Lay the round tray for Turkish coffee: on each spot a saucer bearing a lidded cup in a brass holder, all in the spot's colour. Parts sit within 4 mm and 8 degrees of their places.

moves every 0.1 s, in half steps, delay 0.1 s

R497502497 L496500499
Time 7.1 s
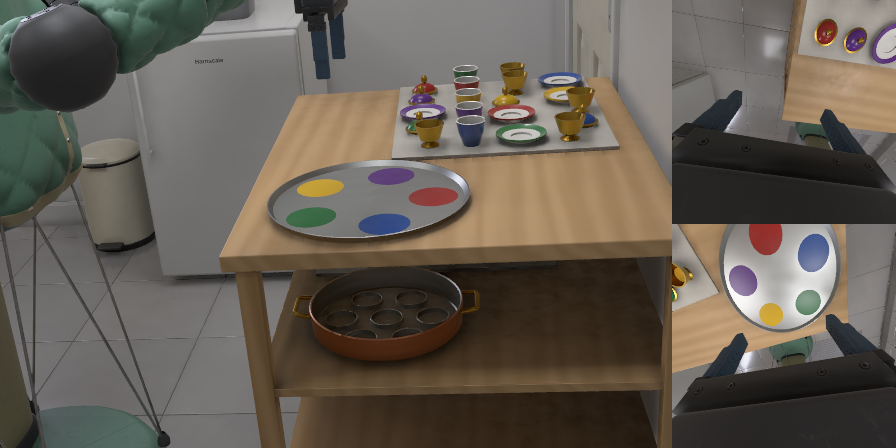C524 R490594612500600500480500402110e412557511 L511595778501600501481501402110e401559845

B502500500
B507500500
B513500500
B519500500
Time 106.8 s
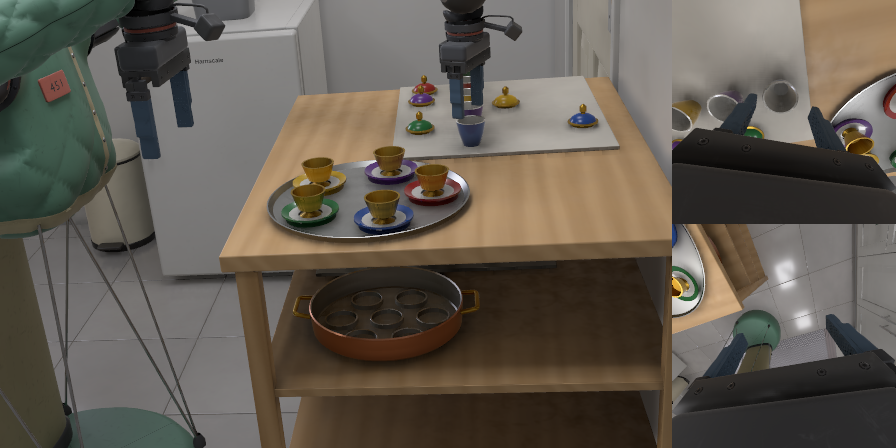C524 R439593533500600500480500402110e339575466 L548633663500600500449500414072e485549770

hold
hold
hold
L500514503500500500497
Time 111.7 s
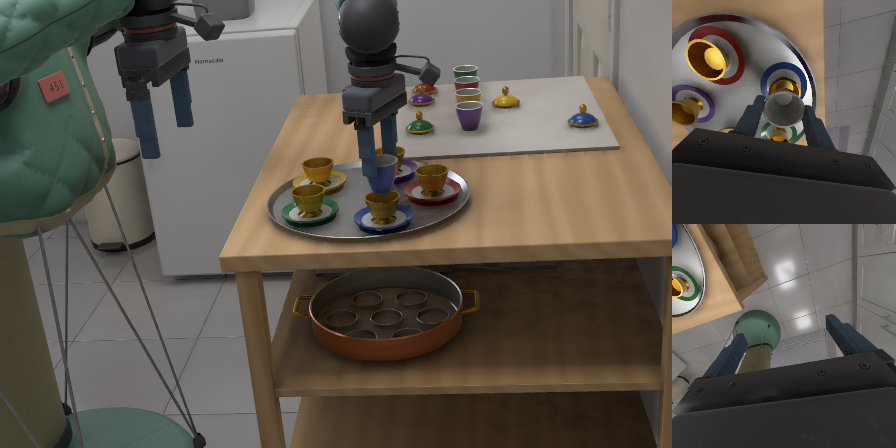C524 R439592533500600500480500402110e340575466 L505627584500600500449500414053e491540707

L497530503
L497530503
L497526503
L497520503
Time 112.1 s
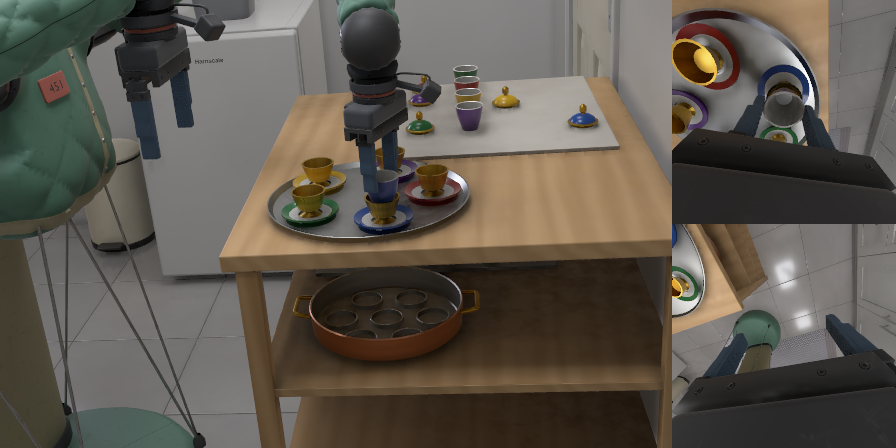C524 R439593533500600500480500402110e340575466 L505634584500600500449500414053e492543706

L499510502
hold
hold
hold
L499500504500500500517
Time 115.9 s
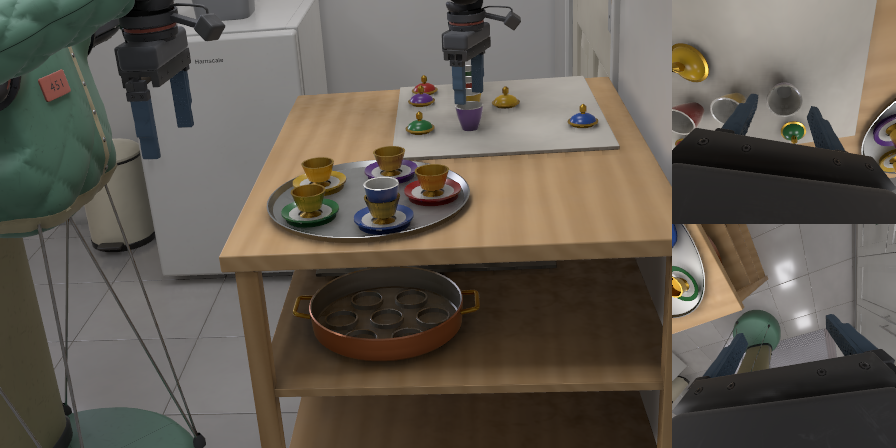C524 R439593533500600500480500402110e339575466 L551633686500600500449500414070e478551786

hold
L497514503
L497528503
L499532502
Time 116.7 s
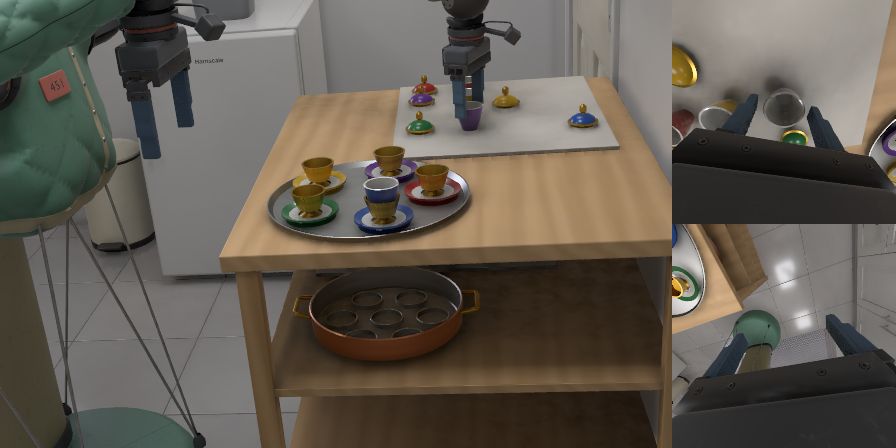C524 R439593533500600500480500402110e339575466 L551640686500600500449500414070e479554786

hold
hold
hold
L499498502500500500460
L499496502500500500460
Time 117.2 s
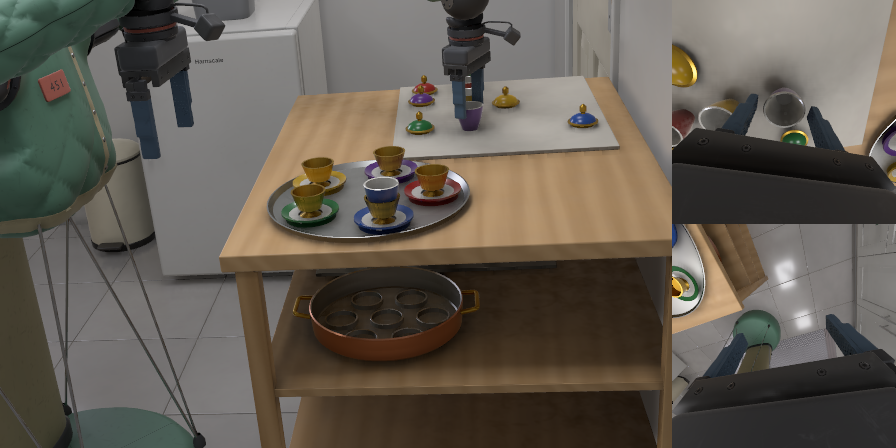C524 R439593533500600500480500402110e339575466 L551640686500600500449500414070e479555786

L499496502500500500460
L499498502498500499490
L497488500498500499490e506494487
L496470499500500500490
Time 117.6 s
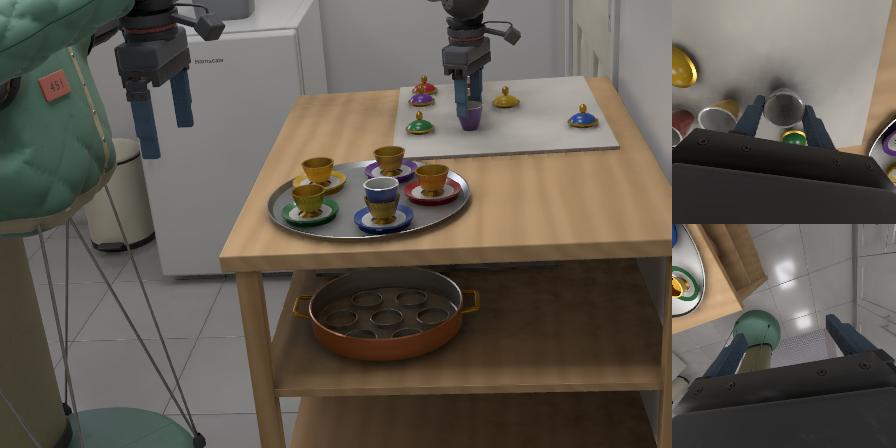C524 R439593533500600500480500402110e339575466 L551640686500600500449500414053e479555786

L488450490
L476436473
L462438454e508474473
L449452436e513474464
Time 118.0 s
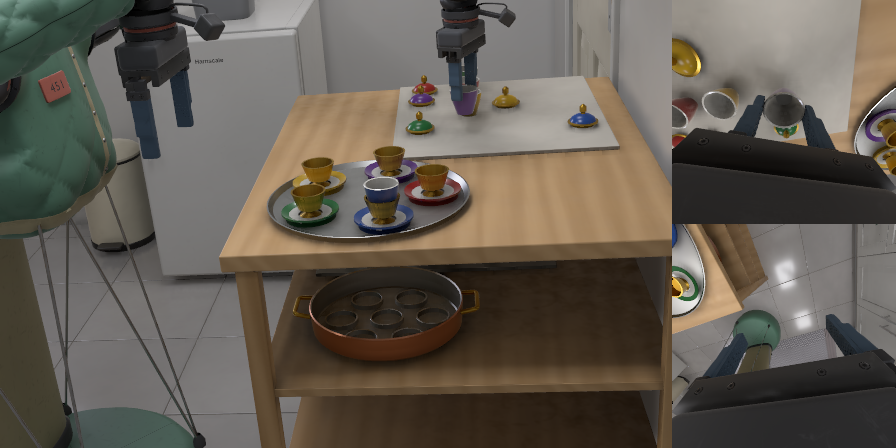C524 R439592533500600500480500402110e339575466 L546627680500600500449500414053e478548784

L439472426e519480454
L437488421e523486449
L439494420e524490448
L436496420e525492443
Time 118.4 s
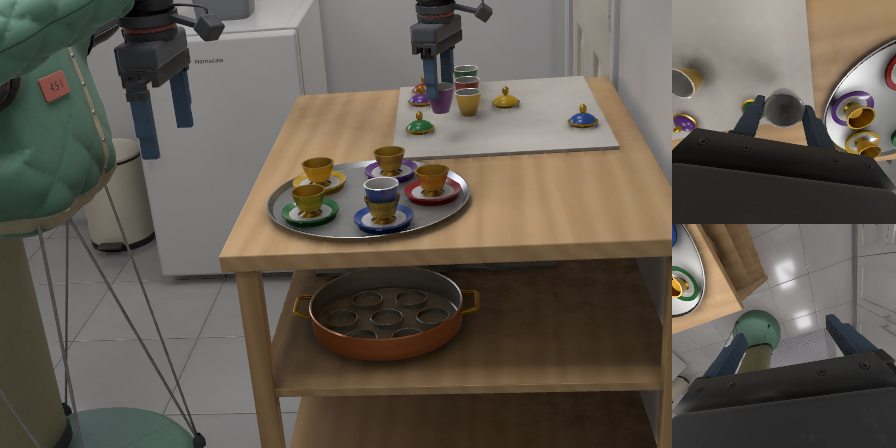C524 R439593533500600500480500402110e339575466 L534624665500600500449501414053e480544778

L437496421e524492442
L436496420e525492433
L436498423e524494435
L442500428e523496436
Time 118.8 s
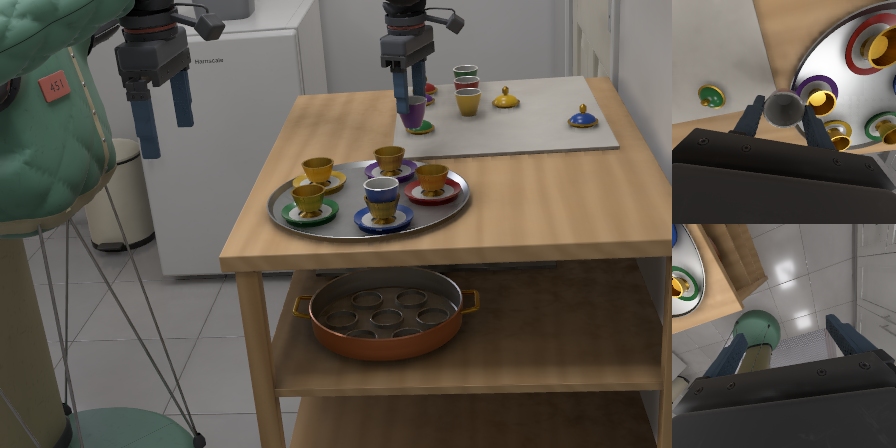C524 R439593533500600500480500402110e340575466 L520624647500600500449501414053e484540766

L452506441e521502442
L466512460e518508455
L479510478e512510469
L492502494
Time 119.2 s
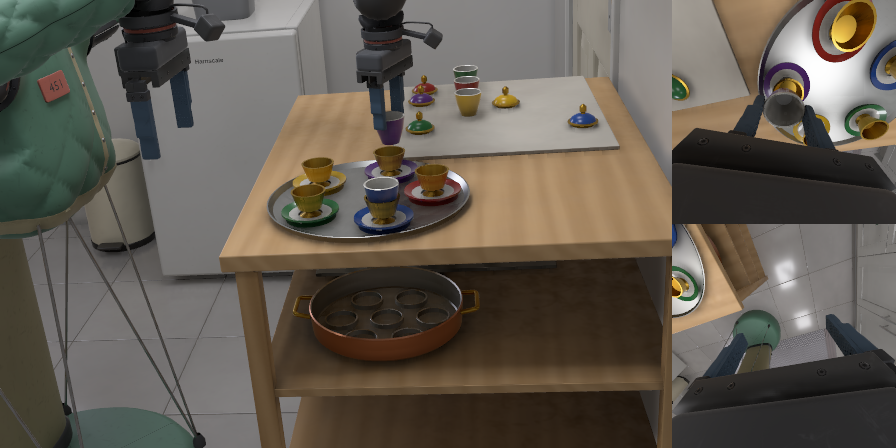C524 R439593533500600500480500402110e340575466 L510627635500600500449500414053e487539755

L497498500
hold
hold
L499512502
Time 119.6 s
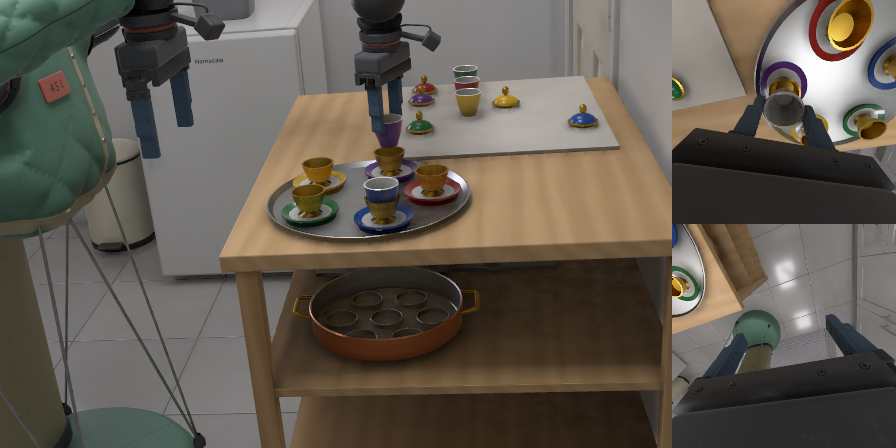C524 R439592533500600500480500402110e340575466 L510627634500600500449500414053e487539755

L499526502
L499532502
L497528503
L497524503
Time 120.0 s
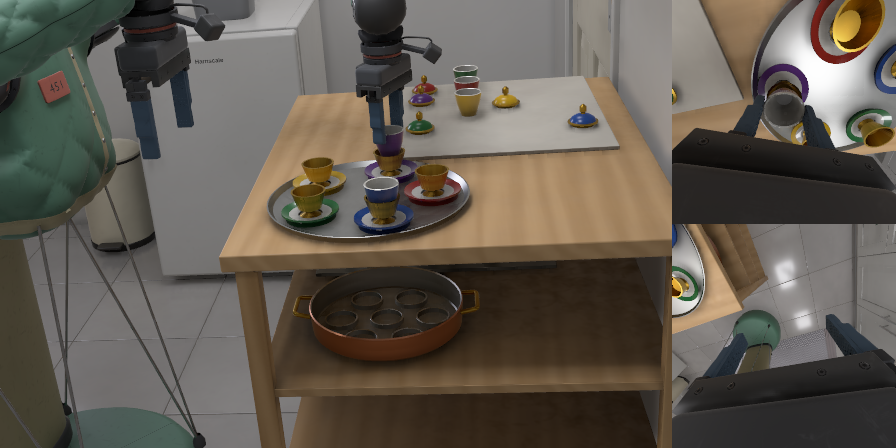C524 R439593533500600500480500402110e340575466 L510633634500600500449500414053e488542754

L497514503e507510488
hold
hold
L499498502
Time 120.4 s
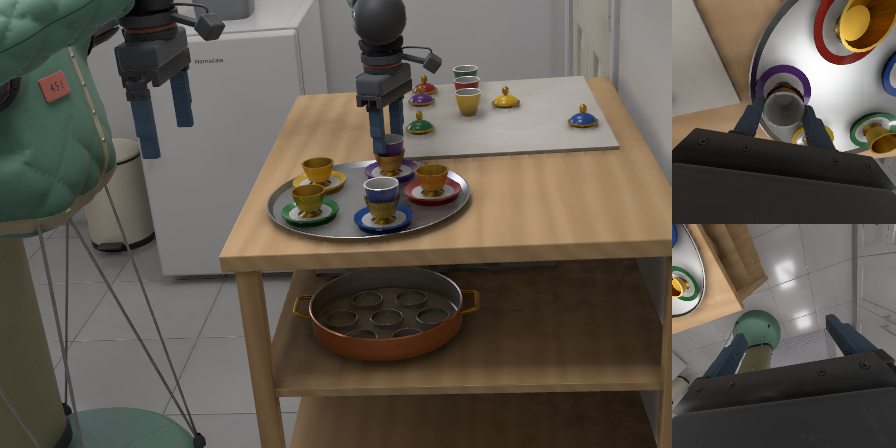C524 R439593533500600500480500402110e340575466 L510636634500600500449500414053e489543754

hold
L499498502500500500517
hold
hold
hold
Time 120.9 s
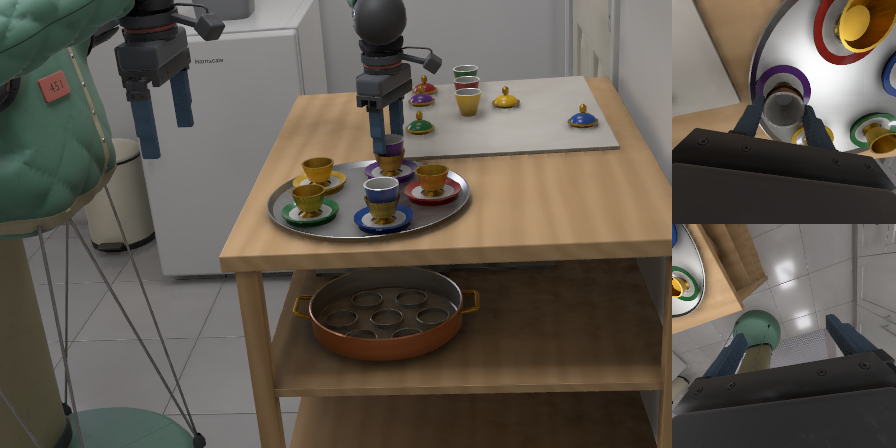C524 R439593533500600500480500402110e340575466 L510636634500600500449500414063e489543753

hold
hold
L497494503
L497480503
L501462506
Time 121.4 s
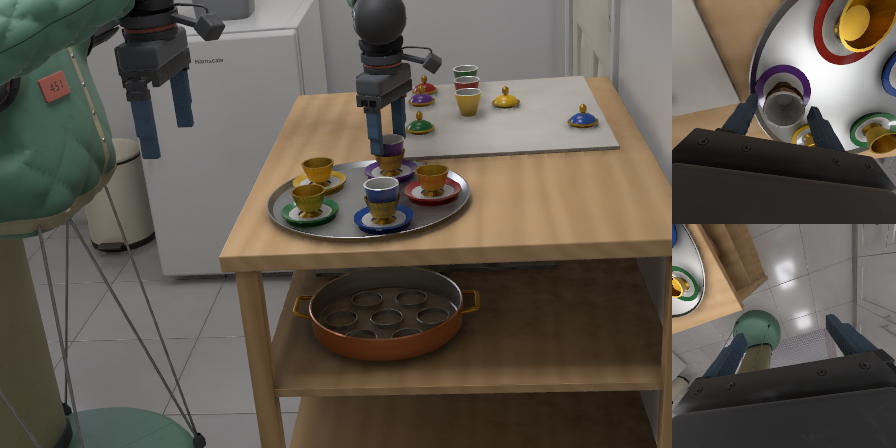C524 R439593533500600500480500402110e340575466 L510635634500600500449500414070e489543754

L509444520
L517438539e486482527
L531452563e482490545
L543474583e482506555
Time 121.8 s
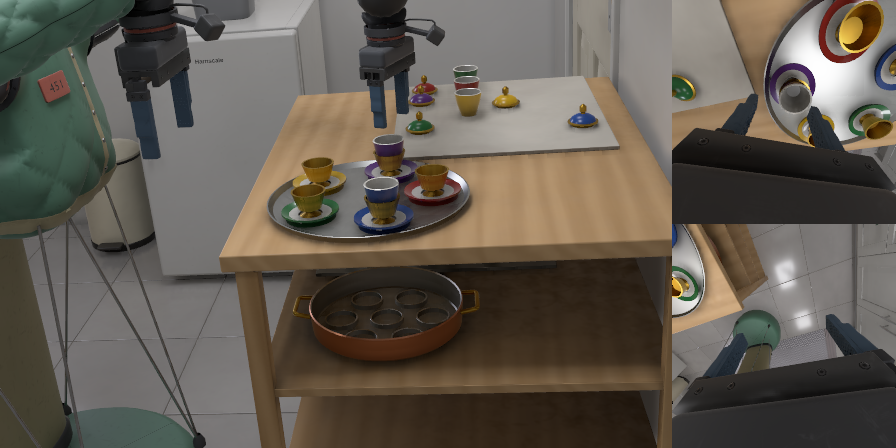C524 R439593533500600500480500402110e340575466 L514624640500600500449500414070e486539759

L547496589e485520554
L548504590e485524554
L547508589e484524552
L547510592e483524550
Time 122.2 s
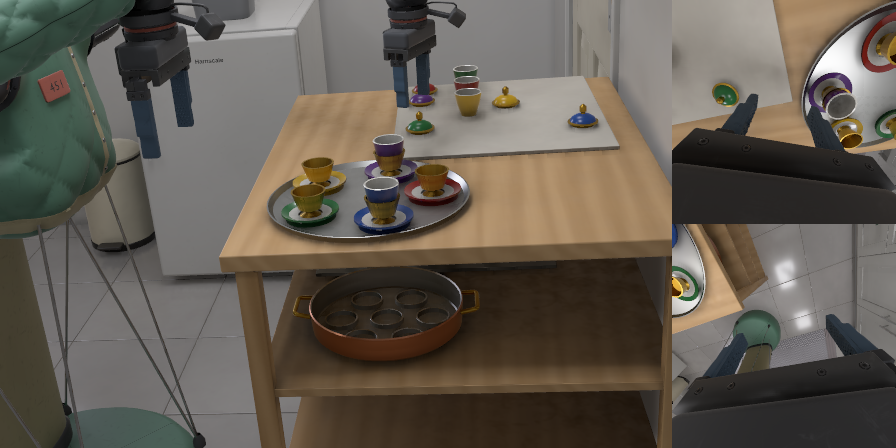C524 R439593533500600500480500402110e340575466 L525623659500600500449500414070e481541773

L545508590e484524546
L547508589e485524542
L548510590e484524539
L548510590e485522534
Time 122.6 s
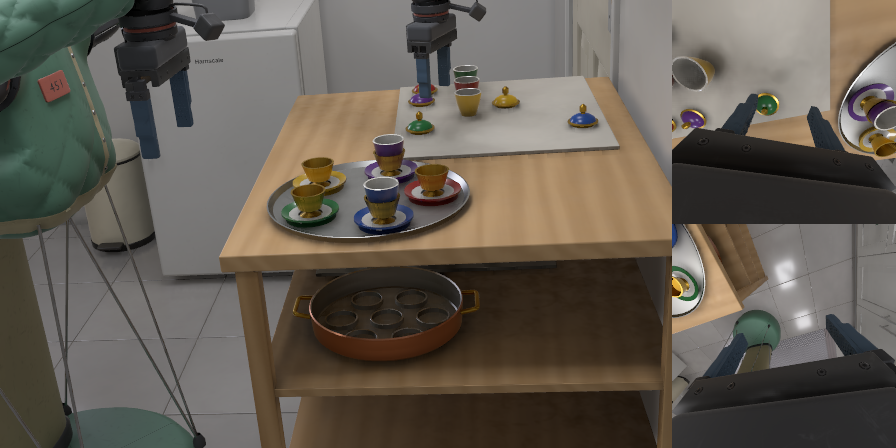C524 R439592533500600500480500402110e339575466 L536626678500600500448500414070e476545786

L547508589e485524534
L545510588e489522527
L544514586e488520524
L540514578
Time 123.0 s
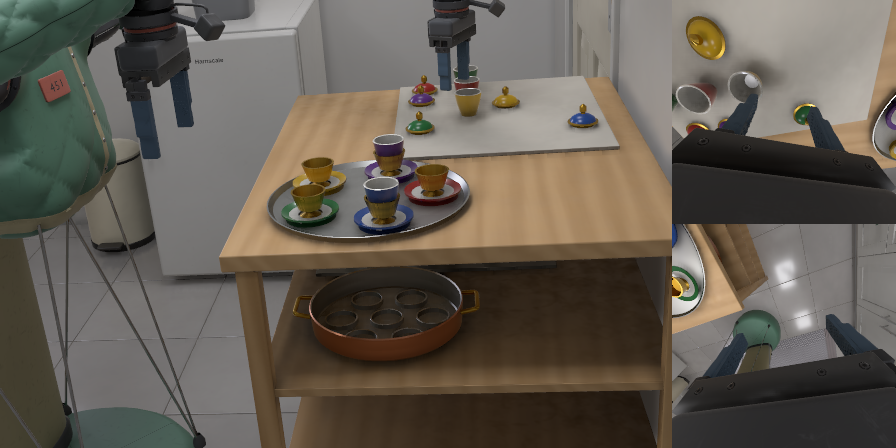C524 R439593533500600500480500402110e339575466 L547629697500600500449500414070e471550796

L528516558
L517516537
L509510518
hold
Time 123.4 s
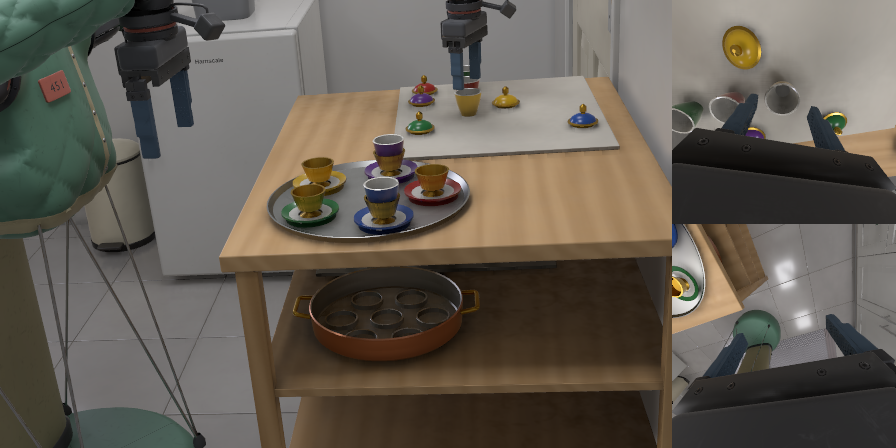C524 R439592533500600500480500402110e339575466 L553633708500600500449500414070e469553800

hold
L496496502
hold
hold
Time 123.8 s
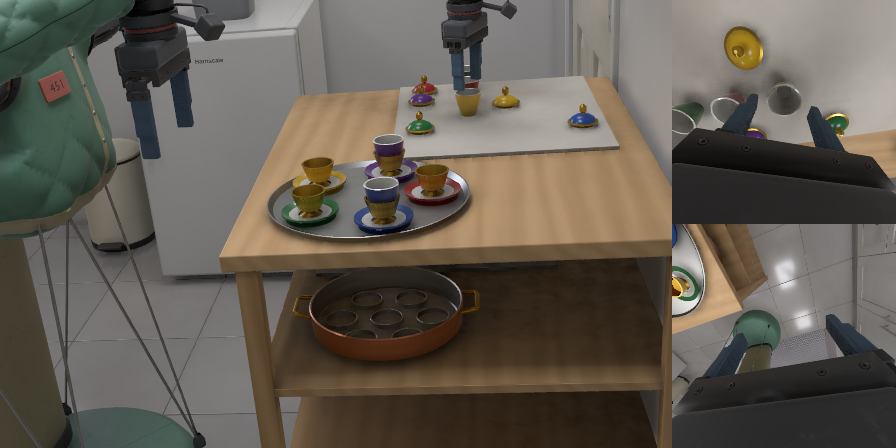C524 R439593533500600500480500402110e339575466 L553633708500600500449500414070e469554801

L499514502
L499530502
L497532503e513510487
L497522503e512508489
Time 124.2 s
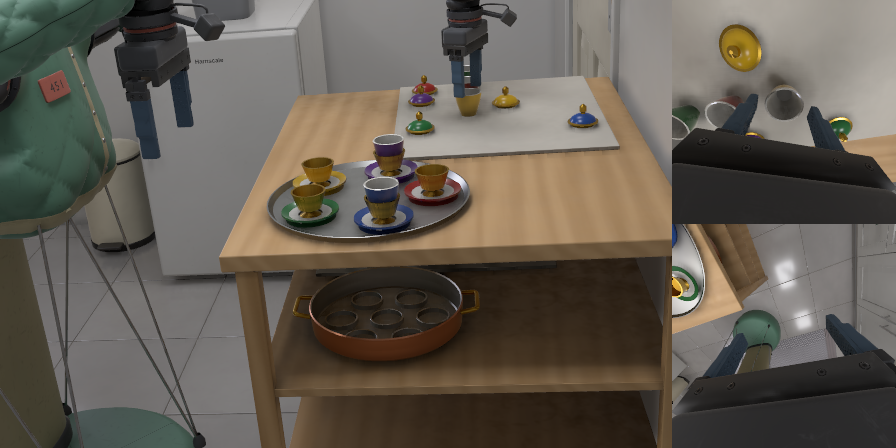C524 R439593533500600500480500402110e339575466 L553637708500600500449500414070e469555800

L497510500
hold
hold
hold
L499498502500500500460
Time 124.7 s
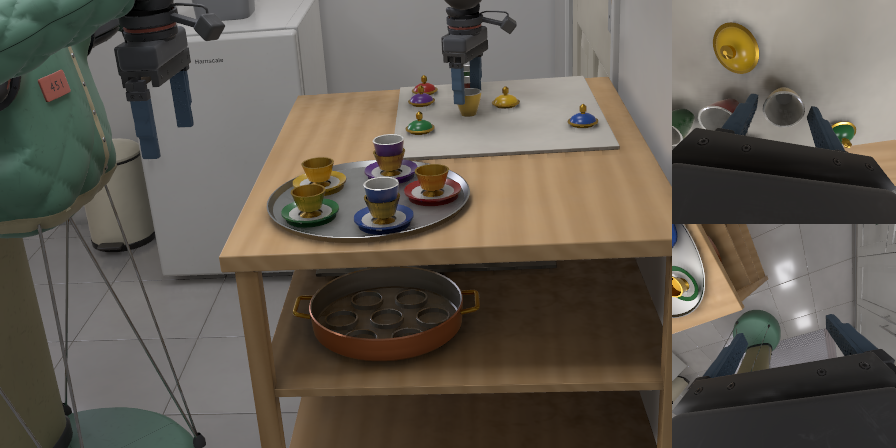C524 R439593533500600500480500402110e339575466 L553640708500600500449500414070e470556800

L497498503500500500460
L497498503500500500460
L499496502500500500490
L499486502498500499490
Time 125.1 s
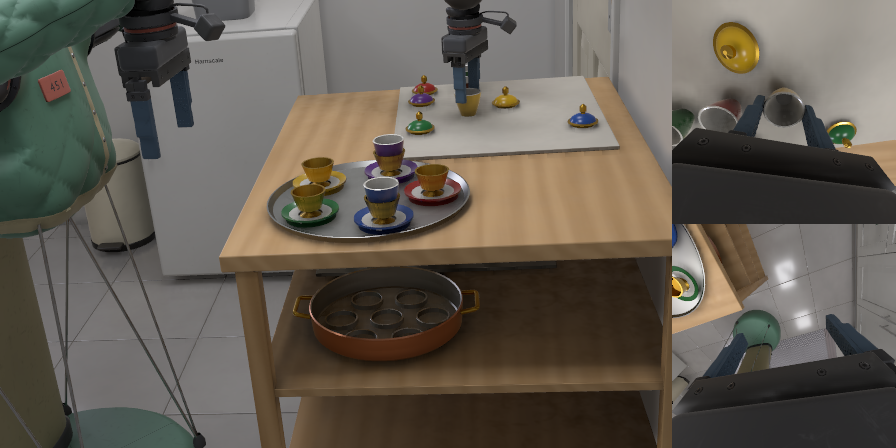C524 R439593533500600500480500402110e339575466 L553640708500600500449500414053e470556800

L496468499498500499490
L484448487500500500500
L469432468e504468483
L452436448
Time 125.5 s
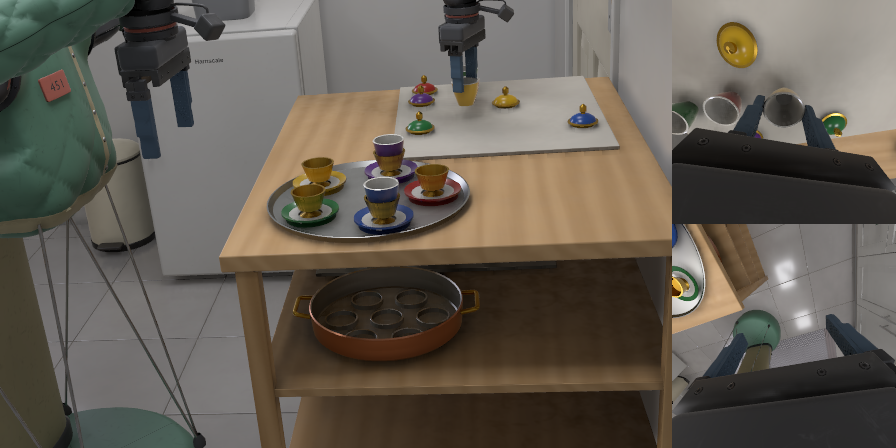C524 R439592533500600500480500402110e339575466 L551632706500600500449500414053e469554801

L437456431
L429478422e518486471
L427490421e522484463
L427496418e525486459
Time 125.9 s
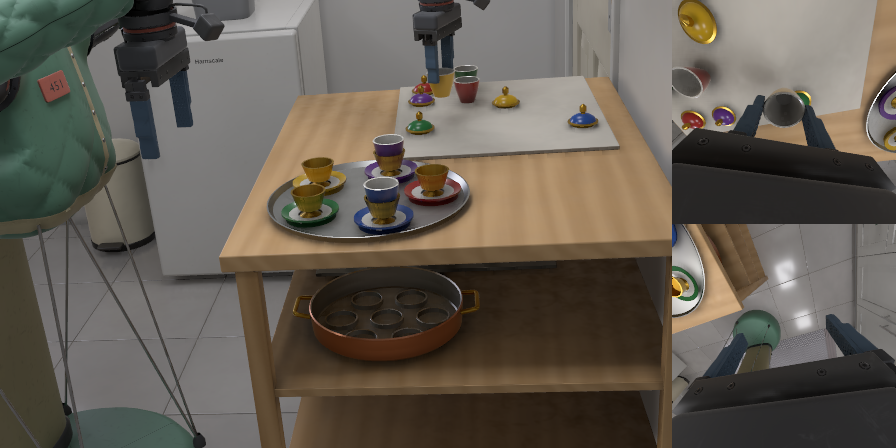C524 R439593533500600500480500402110e339575466 L537624691500600500449501414053e469548797

L427496421e525484456
L426496420e528486453
L426496420e529488449
L424498419e531486443
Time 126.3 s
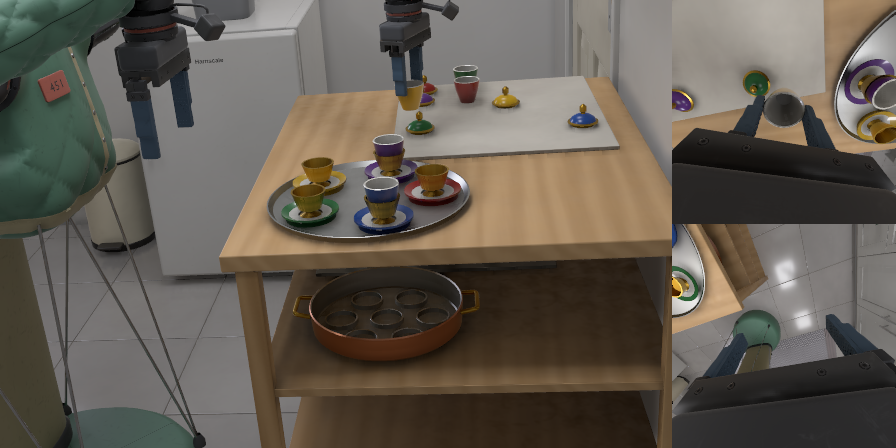C524 R439592533500600500480500402110e339575466 L520624673501600500449501414053e473543789

L426498420e531486435
L427496421e530486434
L426496420e531488430
L426496420e530488427
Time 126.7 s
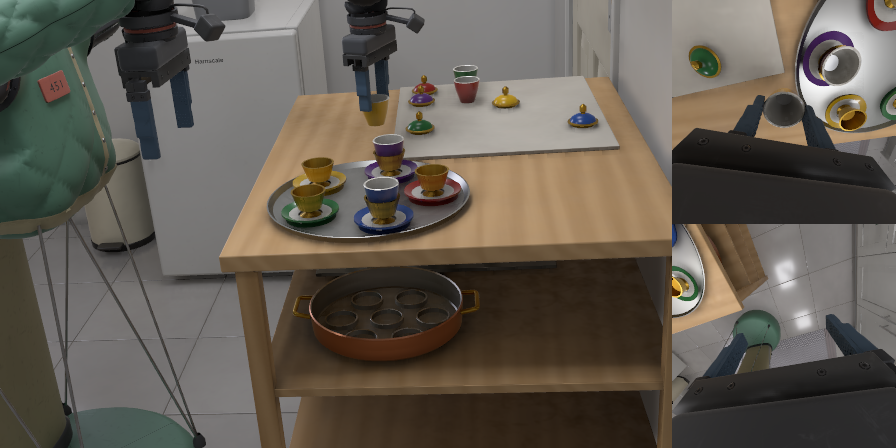C524 R439593533500600500480500402110e340575466 L504624655500600500449501414053e479539777

L427498418e531488417
L427500421e528490417
L430500424e525490418
L442506438e522496428
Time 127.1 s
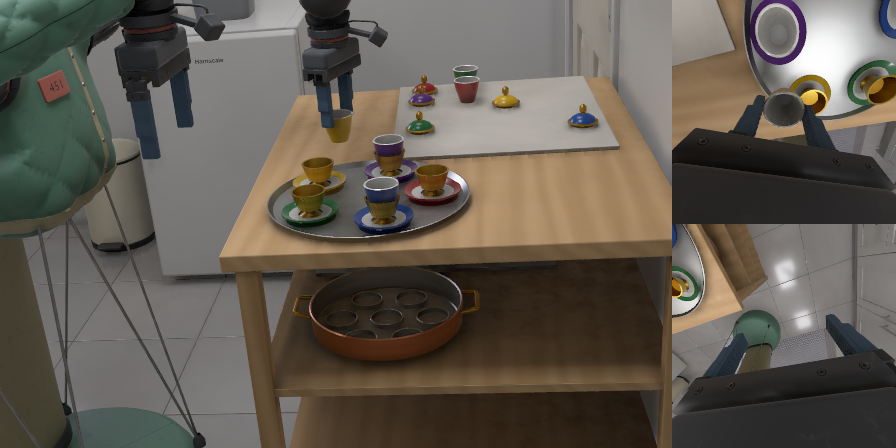C524 R439593533500600500480500402110e340575466 L488624637500600500449501414053e484534760

L457512458e518504443
L475510477
L491504492
L497498500
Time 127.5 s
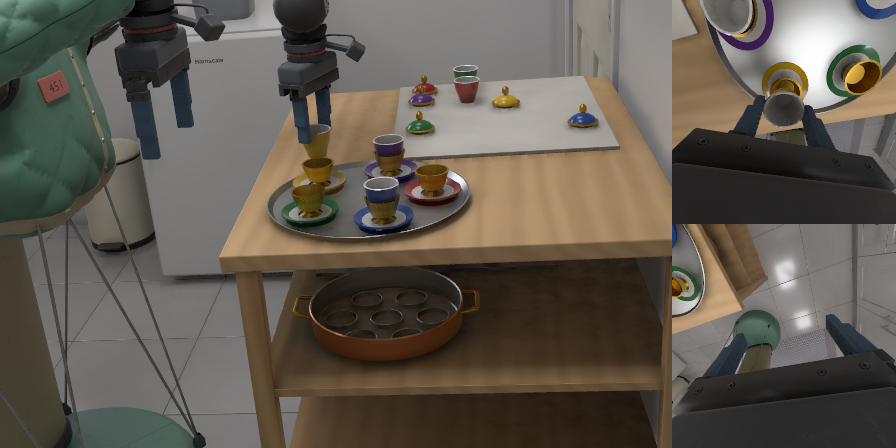C524 R439593533500600500480500402110e340575466 L480627628500600500449500414053e486533748

hold
hold
L499512502
L499526502
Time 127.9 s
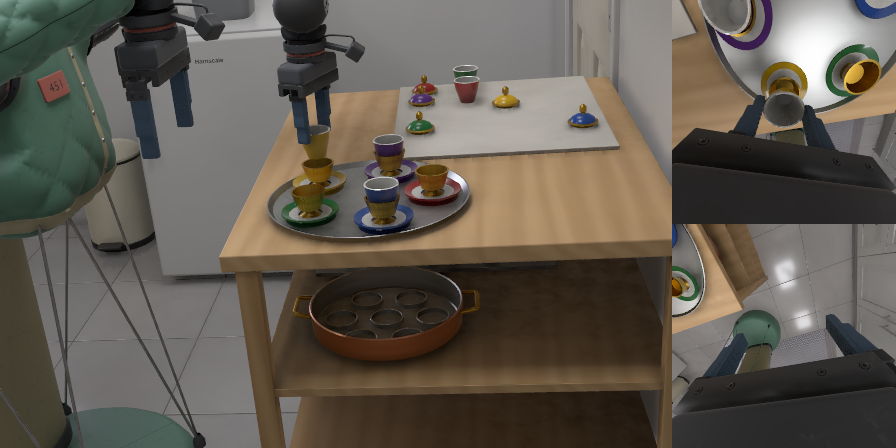C524 R439592533500600500480500402110e340575466 L480627628500600500449500414053e486533748

L500532503
L500530503
L497526503
L496516502
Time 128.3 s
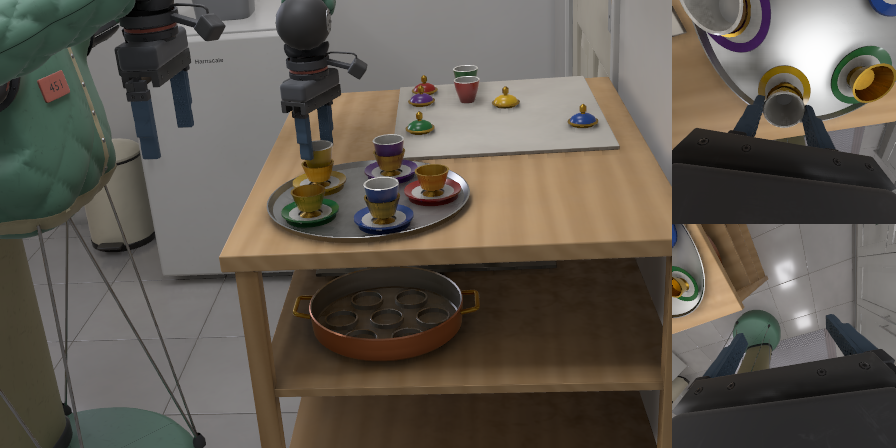C524 R439593533500600500480500402110e340575466 L480634628500600500449500414053e488537747

hold
hold
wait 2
L499500502500500500517
Le503502493
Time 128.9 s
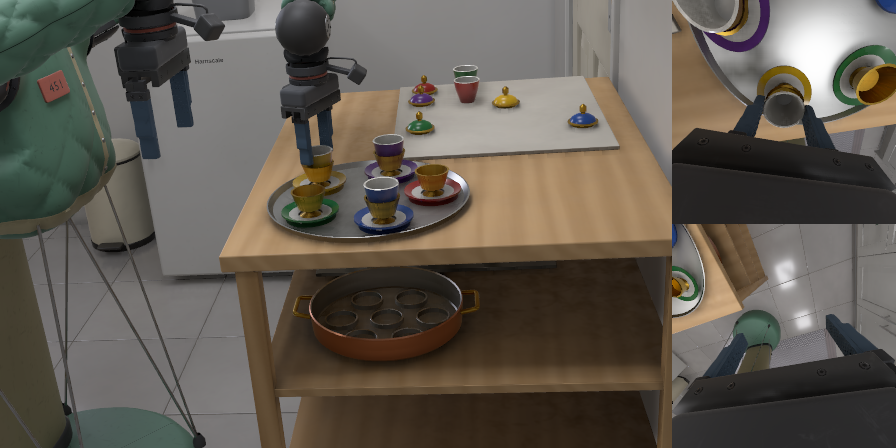C524 R439593533500600500480500402110e340575466 L480636628500600500449500414053e489538747

hold
hold
L497486503
L497466503
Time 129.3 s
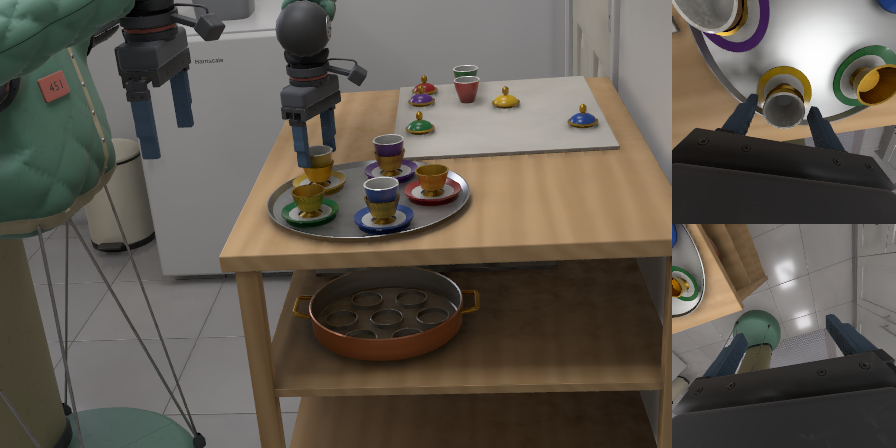C524 R439593533500600500480500402110e340575466 L480636628500600500449500414070e489538746

L504446511
L514432524e485478529
L531440548e480484551
L548466572e481504569
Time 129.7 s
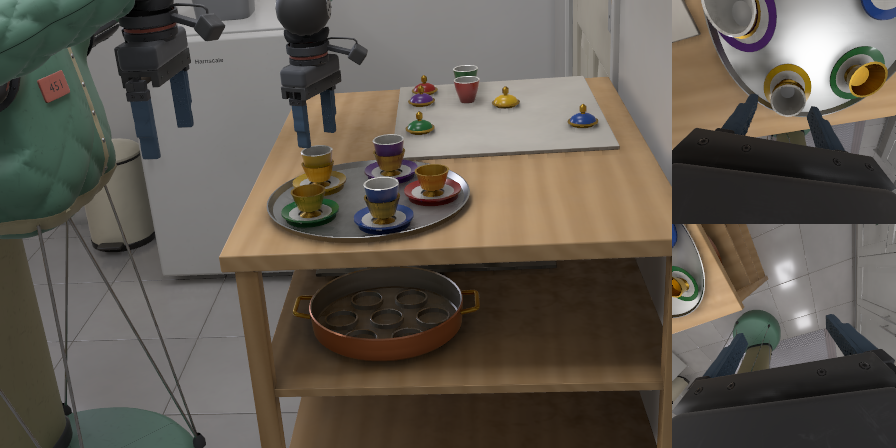C524 R439593533500600500480500402110e340575466 L481626630500600500449500414070e486533751

L558490588e481522577
L561500593e480526576
L561506590500500500500e479526571
L558506588e480526563
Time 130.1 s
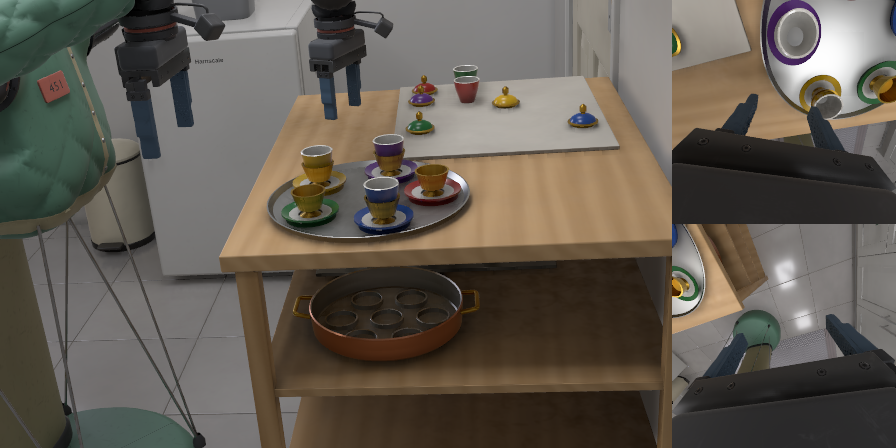C524 R439593533500600500480500402110e340575466 L494622647500600500449500414070e481536769

L560504589e478528562
L561506590e478528559
L560506592e477528554
L560506592e477526551
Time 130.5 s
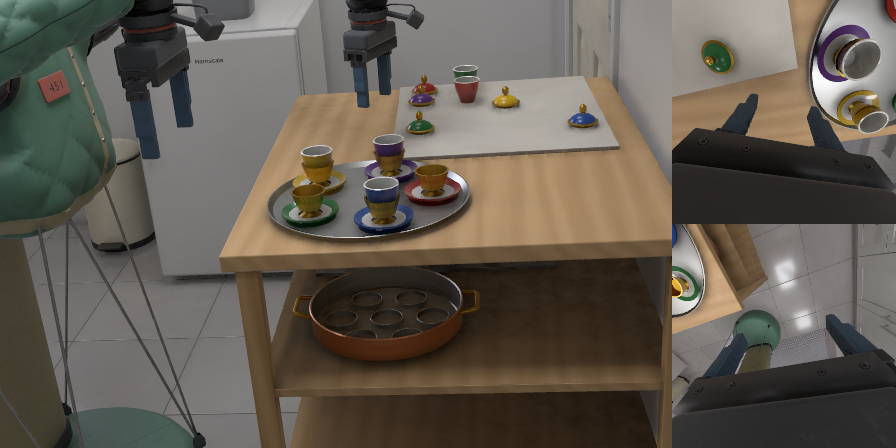C524 R439593533500600500480500402110e339575466 L508624666500600500448500414070e475541785

L561506593e478528547
L563506591e479526542
L561506590e481526536
L560506589e482522532
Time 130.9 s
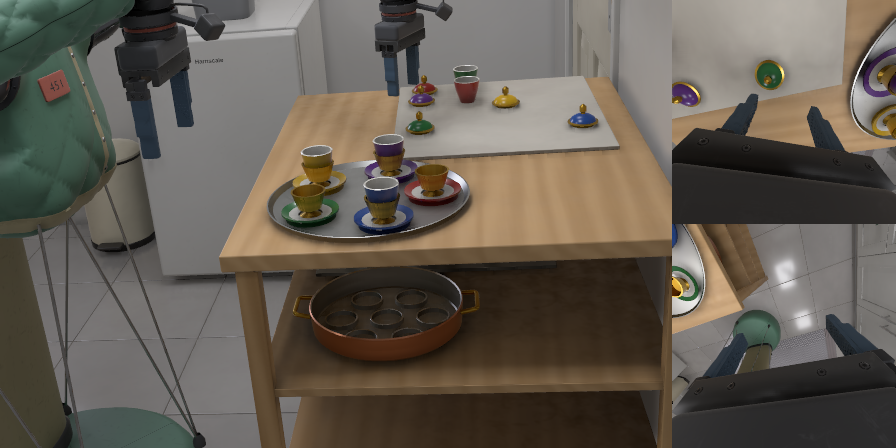C524 R439593533500600500480500402110e339575466 L522626686500600500448500414070e468546798

L560506589e484520526
L560506592e487520523
L560506592e489520520
L560506589e493520515
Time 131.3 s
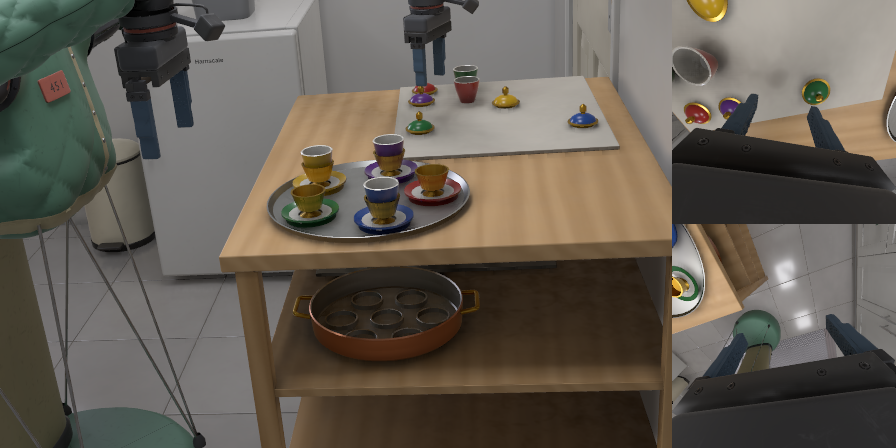C524 R439593533500600500480500402110e339575466 L536628705500600500448500414070e463550806

L559508586e497520510
L558510585e499518507
L548512572e503518503
L532516549e508516496
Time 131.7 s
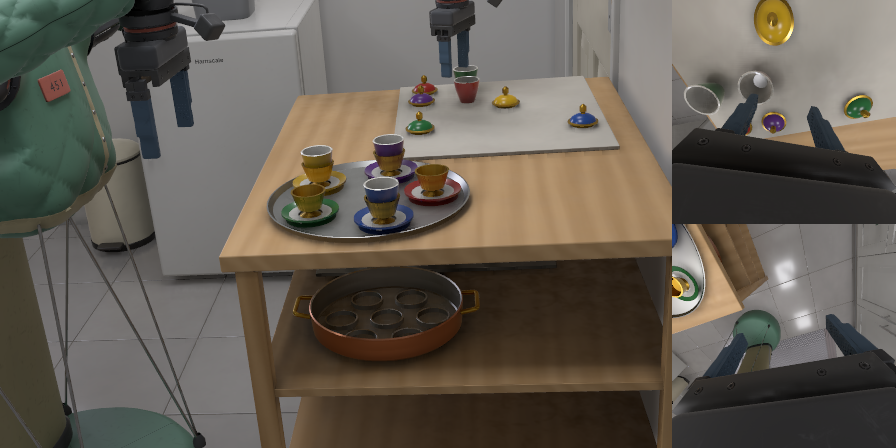C524 R439592533500600500480500402110e339575466 L552630726500600500449499414070e460555812

L517514529e508508493
L504504511e509504492
hold
hold
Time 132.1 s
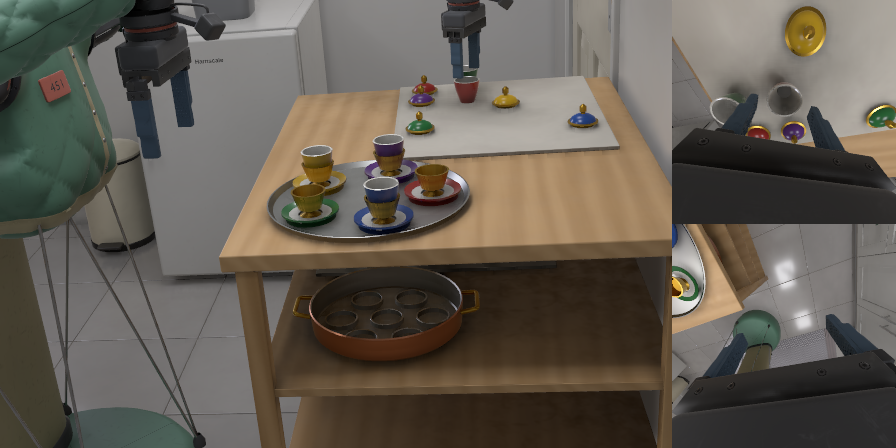C524 R439592533500600500480500402110e339575466 L555633731500600500448500414070e460556812

hold
L499498502
L499500502
L499514502
L497528500
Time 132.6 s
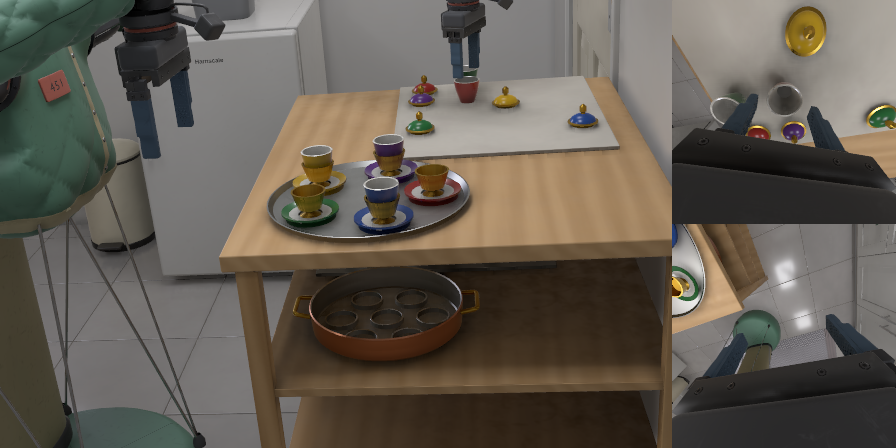C524 R439592533500600500480500402110e339575466 L555633731500600500449500414070e460556812

L497528500
L499524502
L499512502
hold
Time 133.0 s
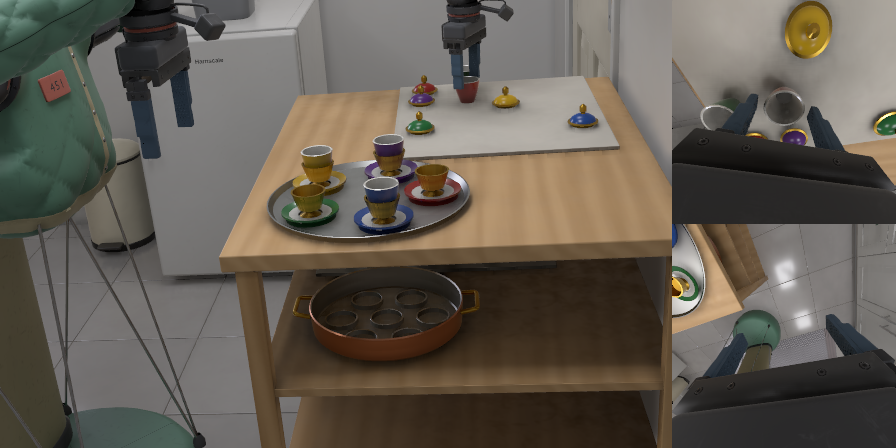C524 R439592533500600500480500402110e339575466 L555639731500600500449500414070e461559812

hold
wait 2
L499498502500500500460
L499498502500500500460
L497498500500500500460
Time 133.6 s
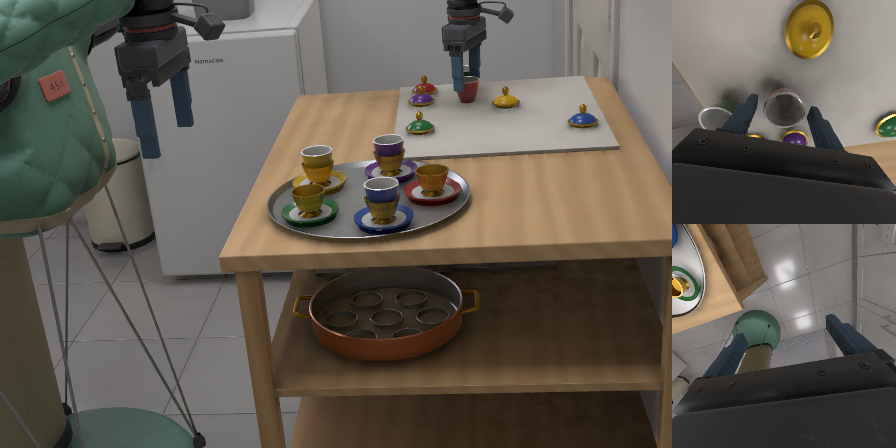C524 R439592533500600500480500402110e339575466 L555640731500600500449500414070e461559812

L497498500500500500460
L497498503500500500490
L497498503500500500490
L497488500500500500490
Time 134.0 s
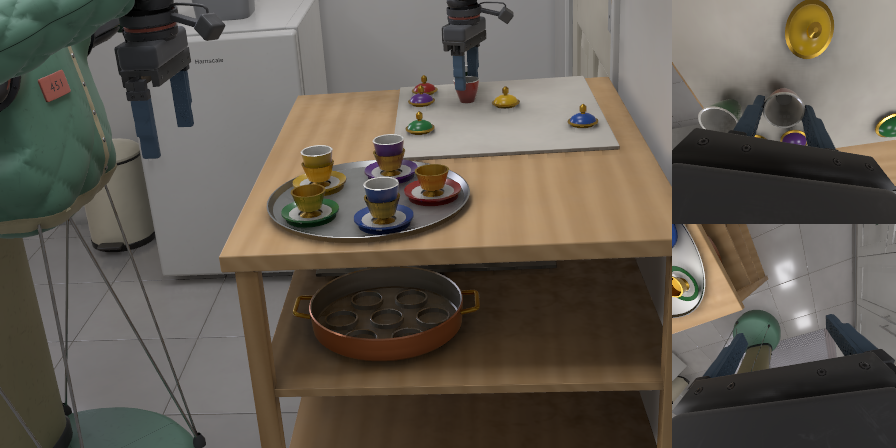C524 R439592533500600500480500402110e339575466 L555640731500600500449500414053e461559812

L498470496e506486489
L495448483e511480483
L489432463e516476477
L483438438e525474466
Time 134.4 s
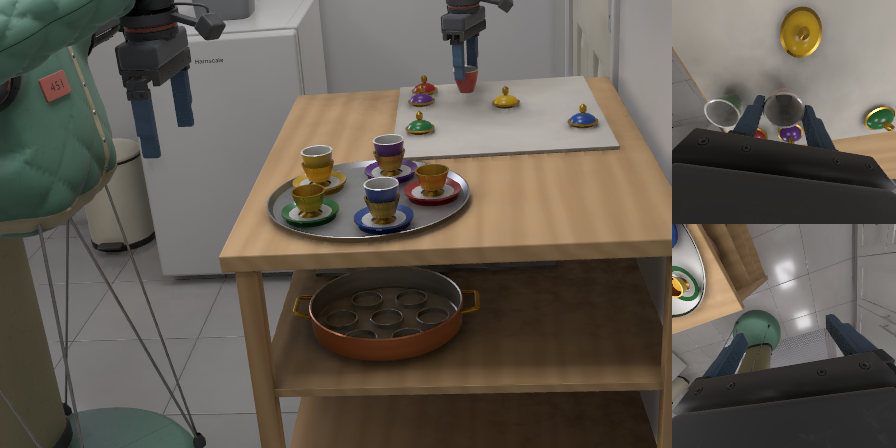C524 R439592533500600500480500402110e339575466 L555632728500600500449500414053e461556811

L481456415e535474454
L476476402e541480446
L476488399e544486443
L476494396e544486438
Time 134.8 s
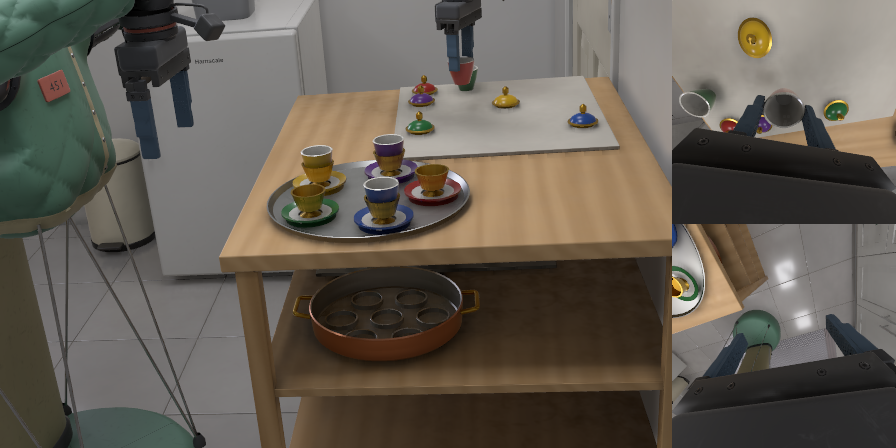C524 R439593533500600500480500402110e339575466 L550624709500600501449500414053e465550804

L476496399e545486434
L476496399e544488433
L475496398e545492428
L476498399e543494427
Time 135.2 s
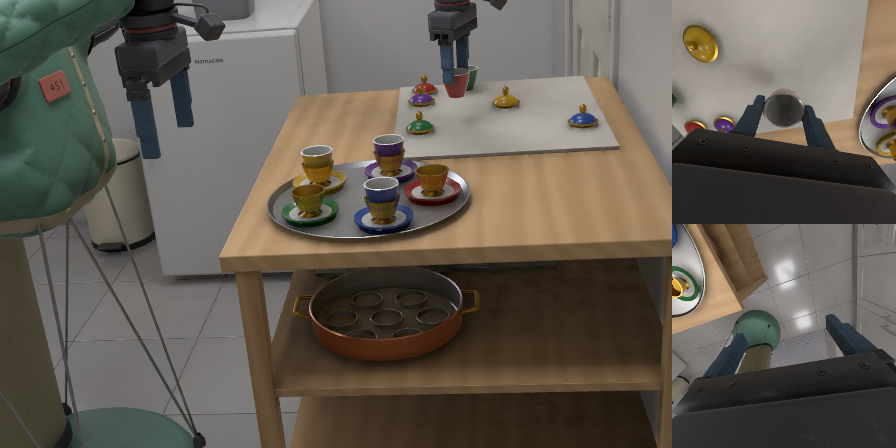C524 R439593533500600500480500402110e339575466 L545624686500600501449500414053e473546791

L475498398e543492421
L476496402e540494422
L475496400e539498419
L476496399e538498415
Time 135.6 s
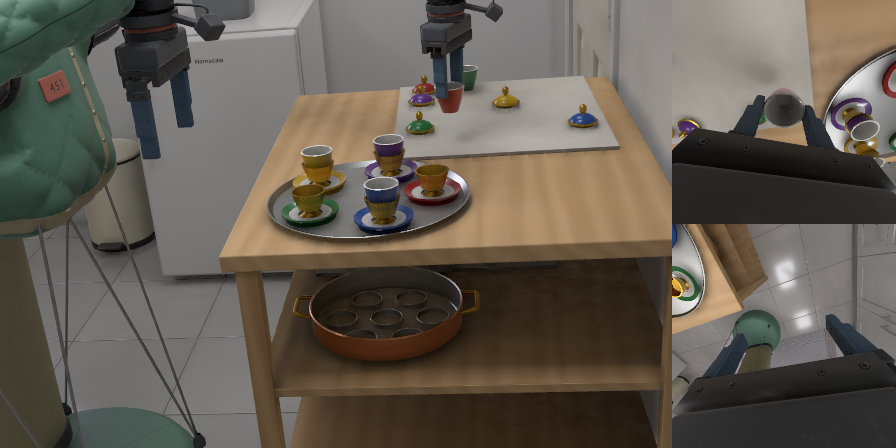C524 R439593533500600500480500402110e339575466 L539624663500600501449500414053e481544776

L476496399e536500411
L475496398e533500408
L475496398e530500406
L475496398e527502406
